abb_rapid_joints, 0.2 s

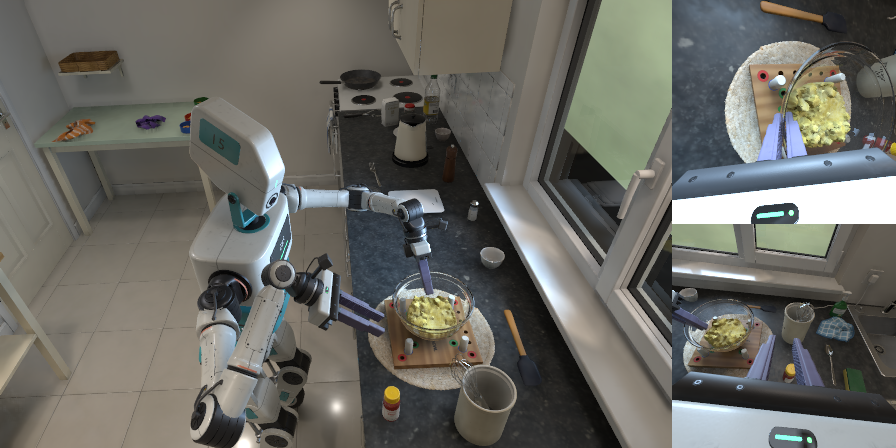R joints 94 72 -47 140 -102 92 59, 440 -259 1216, 81 8 -58, 9 -100 0, 31. L joints 73 28 -58 89 -107 87 66, 577 67 1008, 28 -35 -89, 17 -90 41, 8. Torso joints 374. Base. Camera 477 -928 2019, -14 78 -61, 99 15 -4
T_ROB_R: MoveAbsJ [93.9,72.0,-47.3,139.8,-102.0,92.5,58.7], vmax, fine, tool0;
T_ROB_R: g_MoveTo 31.4;
T_ROB_L: MoveAbsJ [73.3,27.7,-57.7,88.9,-107.4,86.6,66.4], vmax, fine, tool0;
T_ROB_L: g_MoveTo 7.9;
Set_torso [373.7];
Set_base [0.0,0.0,0.0];

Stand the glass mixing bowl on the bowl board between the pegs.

T_ROB_R: MoveAbsJ [94.0,72.1,-47.2,140.1,-101.9,92.5,58.9], vmax, fine, tool0;
T_ROB_R: g_MoveTo 31.9;
T_ROB_L: MoveAbsJ [70.4,29.4,-56.8,90.6,-107.3,83.2,65.9], vmax, fine, tool0;
T_ROB_L: g_MoveTo 0.0;
Set_base [-0.2,0.0,0.0];
